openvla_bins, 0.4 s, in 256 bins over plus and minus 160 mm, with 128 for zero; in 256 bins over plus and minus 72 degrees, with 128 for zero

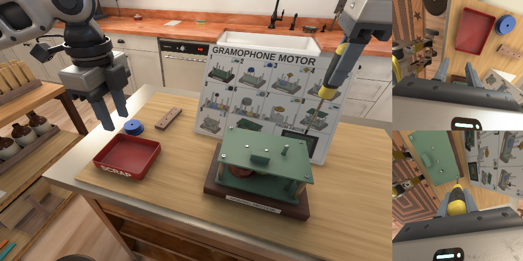R 261 -105 342, 0 75 66, 39 -60 69, 29. L -170 -26 386, 0 75 66, 30 -63 72, 38. Base. Head 18 41. Camera 456, 0 -75 -66

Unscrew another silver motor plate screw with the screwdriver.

129 134 132 128 132 132 44 128 128 128 128 128 128 89 128 128 128 128 128
